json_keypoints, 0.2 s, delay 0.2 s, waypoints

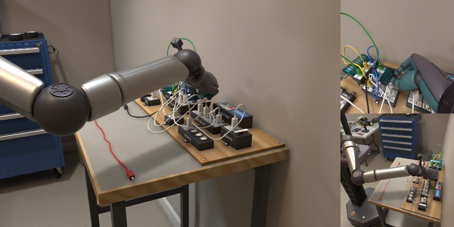R 731 53 893, 0 68 -74, 100 7 6, 0, tips 16 37 124, 16 57 126, 6 45 63, -11 43 56, -22 42 51. Base. Camera 265 -842 1190, 36 87 -34, 92 -39 -2
{"arm": {"points": [731.7, -28.2, 981.0, 721.4, 52.2, 891.9, 741.3, 53.6, 893.2], "thumb": [16.5, 36.6, 124.0], "index": [15.9, 57.0, 125.7], "middle": [6.4, 45.2, 62.9], "ring": [-10.5, 43.1, 55.7], "little": [-22.1, 42.2, 50.9]}, "base": [0.0, 0.0, 0.000]}

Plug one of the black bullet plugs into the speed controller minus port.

{"arm": {"points": [726.4, -29.7, 971.2, 718.0, 51.8, 882.9, 738.0, 53.7, 885.1], "thumb": [18.3, 64.4, 112.0], "index": [21.8, 28.9, 111.7], "ring": [-10.7, 43.4, 55.4], "little": [-21.7, 42.2, 51.0]}, "base": [-0.1, 0.2, 0.000]}
